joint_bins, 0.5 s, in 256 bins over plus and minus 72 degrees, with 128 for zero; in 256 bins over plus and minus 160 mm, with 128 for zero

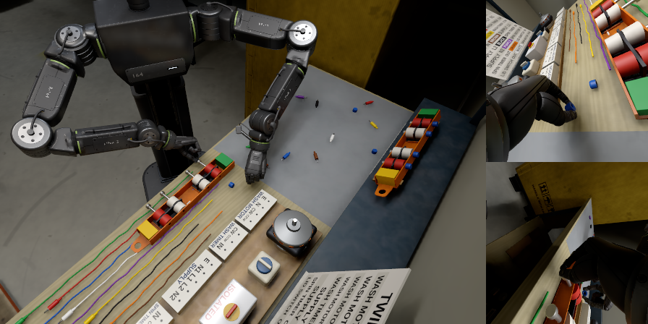R joints 70 36 -105 124 46 -30 -30, 358 47 889, 49 29 -82, -51 86 0, 0, tips 12 35 104, 15 44 105, 5 36 58, -8 34 51, -18 33 46. L joints 91 57 -119 110 57 -31 38, 506 196 893, -1 0 -100, -83 56 1, 4, tips 13 -28 104, 13 -51 105, 6 -37 56, -8 -33 50, -18 -33 45. Torso joints 754. Base. Camera 1046 -38 1748, -57 22 -79, 35 94 1

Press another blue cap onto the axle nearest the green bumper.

128 128 128 128 128 128 128 1 128 128 128 129 129 129 128 128 128 128 128 128 128 128 128 137 117 127 135 156 130 93 0 128 128 128 128 128 128 128 127 127 128 127 127 128 128 128 127 128 128 128
